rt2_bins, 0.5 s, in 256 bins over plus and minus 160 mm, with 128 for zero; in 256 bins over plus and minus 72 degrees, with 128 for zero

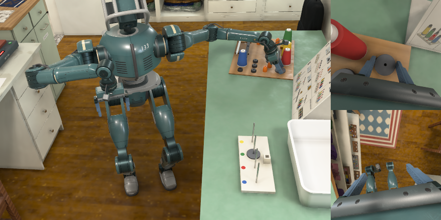R 392 -140 209, 0 0 -100, 0 -100 0, 110. L 84 812 23, 25 44 -86, 87 -50 0, 57. Base. Camera 1617 -140 1168, -76 14 -63, 23 97 -7

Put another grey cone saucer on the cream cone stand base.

0 128 128 128 128 128 128 0 166 98 150 128 127 130 147 128 128 128
